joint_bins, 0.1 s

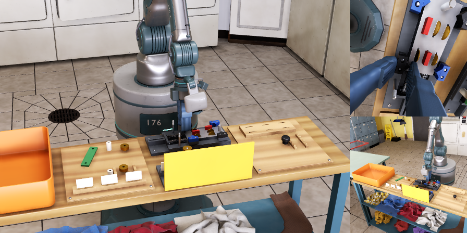R joints -11 15 136 -1 21 94, 421 71 846, 14 2 -99, 98 13 14, 22. Torso joints 93. Base. Camera 1927 -116 1725, -87 9 -48, 10 99 0

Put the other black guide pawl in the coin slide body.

128 129 128 128 127 128 46 128 128 128 128
